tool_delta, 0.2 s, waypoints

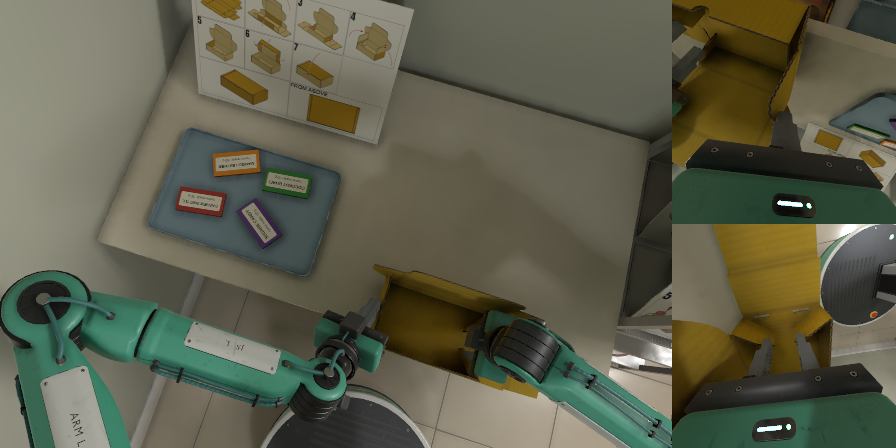R 267 913 -25, -7 100 2, -31 0 -95, 35. L 71 850 39, 45 66 60, -89 26 39, 0. Base. Camera 1798, 1 98 22, 100 -1 0

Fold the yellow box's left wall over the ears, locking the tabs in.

R502501505500500501501 L495474547481501507519 B500500500
